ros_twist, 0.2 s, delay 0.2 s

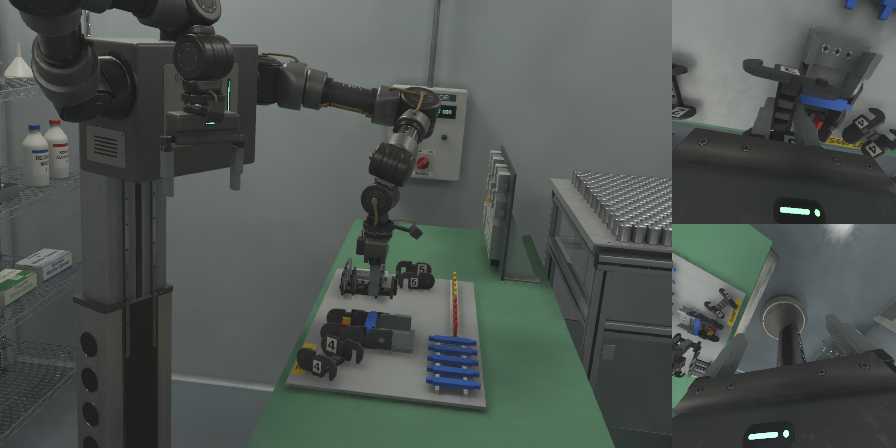R 390 -260 408, 0 0 -100, -33 -94 0, 110. L 434 247 108, 1 0 -100, 45 -89 0, 27. Base. Camera 1268 -1162 687, -54 80 -26, 82 57 6

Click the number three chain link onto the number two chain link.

right_twist: {linear: {x: 0.000, y: 0.000, z: 0.000}, angular: {x: 0.00, y: 0.00, z: 0.00}}
right_gripper: {position: 0.110}
left_twist: {linear: {x: -0.180, y: 0.188, z: -0.007}, angular: {x: 0.00, y: 0.00, z: 0.00}}
left_gripper: {position: 0.000}
cmd_vel: {linear: {x: 0.000, y: 0.000}, angular: {z: 0.00}}
